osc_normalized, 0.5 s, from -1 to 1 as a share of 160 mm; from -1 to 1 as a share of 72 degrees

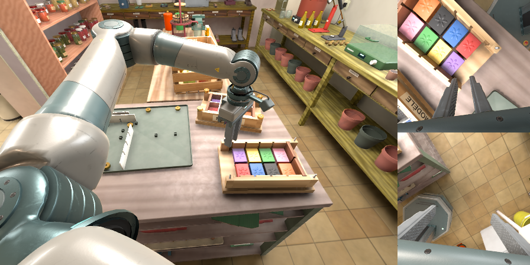R 432 -379 1031, 0 0 -100, 0 -100 0, 128. L 529 187 974, 1 0 -100, -100 8 -1, 28. Base. Head 34 45. Camera 122 45 1425, 58 40 -71, 56 -83 0

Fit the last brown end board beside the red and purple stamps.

[0.000, 0.002, 0.001, 0.000, 0.000, 0.000, -1.00, -0.267, 0.535, 0.001, -0.002, -0.006, 0.282, 0.57, 0.000, 0.000, 0.000, 0.000, 0.000]
